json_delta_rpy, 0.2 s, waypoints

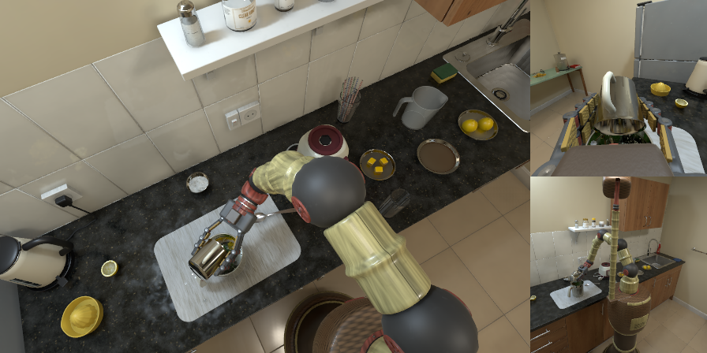R 403 404 224, -62 74 -26, 77 64 0, 78. Base. Camera 226 237 1062, 42 -5 -90, -23 -97 -5

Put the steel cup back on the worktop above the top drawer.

{"arm": {"position": {"x": -1.4, "y": 1.4, "z": 2.0}, "rotation": {"roll": -1.4, "pitch": -0.7, "yaw": 0.0}, "grip": 0.53}, "base": {"forward": 0.3, "left": 0.4, "turn_left": 0.0}}
